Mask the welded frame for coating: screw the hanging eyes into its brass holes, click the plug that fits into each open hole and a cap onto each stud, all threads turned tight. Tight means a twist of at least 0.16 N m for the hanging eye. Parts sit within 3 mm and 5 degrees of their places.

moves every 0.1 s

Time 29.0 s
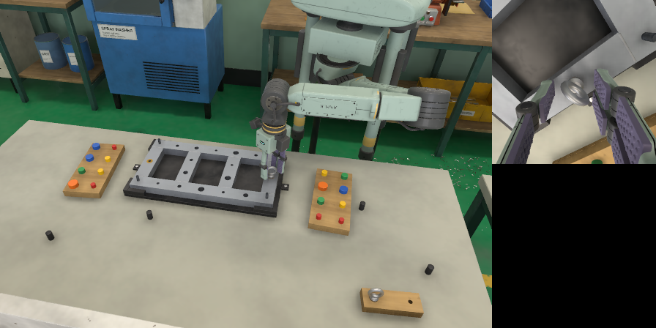C540 R517684458500600500574500567042e607623446

R500500500500443500500e500500500
R500499500500443500500e500498501
R500500500500443500500e500500500
R500500500500443500500e500498501
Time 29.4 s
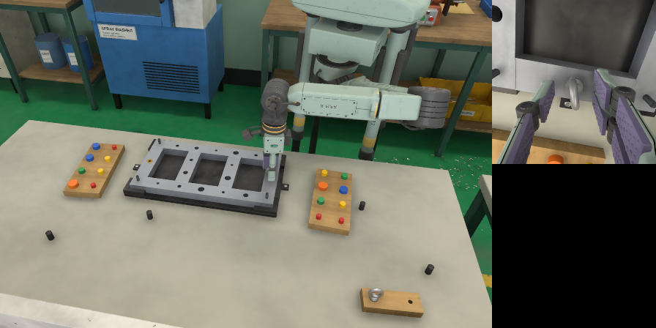C540 R517684458500600500490500599042e606622446

R500500500500443500500e500504498
R500500500500443500500e500499500
R500500500500442500500e500502499
R501500500500442500500e500496502
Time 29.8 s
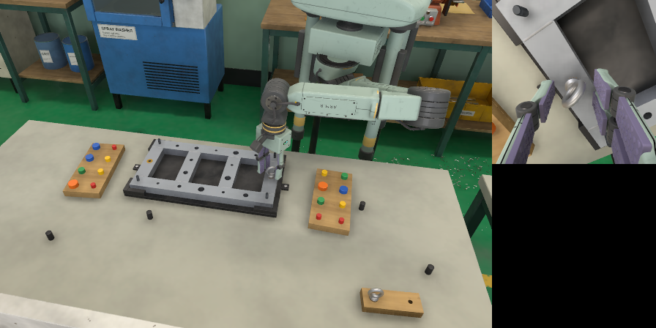C540 R517684458500600500420500559042e606622446

R500500500500443500500e500502499
R500500500500443500500e500495502
R500500500500443500500e500501500
R500500500500443500500e500500500
